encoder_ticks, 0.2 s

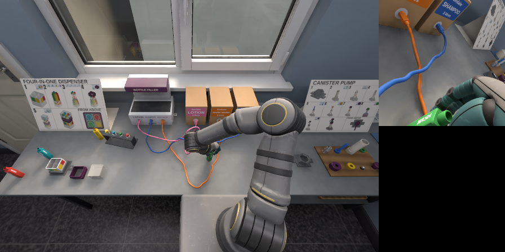R joints 24 51 54 126 -89 76 158, 392 53 69, 0 -1 -100, 38 -92 1, 17, tips 12 24 104, 20 53 106, 5 54 105. Torso joints 588. Base. Head 0 52. Camera 15 159 773, 62 0 -79, 0 -100 0
2324,2630,2664,3481,1032,2911,3842,17,12,24,104,20,53,106,5,54,105,588,0,0,2048,2049,2640

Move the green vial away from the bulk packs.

2324,2631,2663,3480,1031,2911,3842,4,13,24,104,20,53,107,5,53,105,588,0,0,2048,2049,2640
